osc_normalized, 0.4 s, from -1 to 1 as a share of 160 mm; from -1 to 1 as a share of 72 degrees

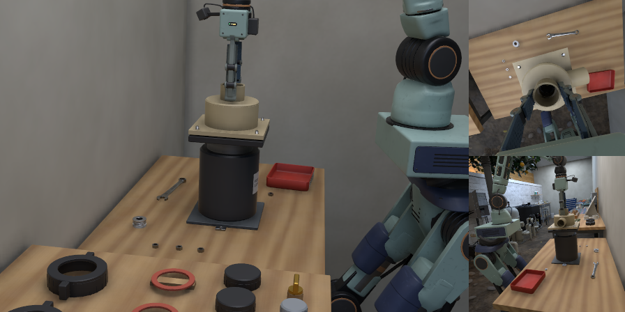R 459 -57 313, 0 0 -100, -17 -99 0, 56. Camera 507 1360 571, -4 -96 -28, -100 3 4

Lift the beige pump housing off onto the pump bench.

[0.001, 0.000, 0.230, 0.000, 0.000, 0.000, 0.33]
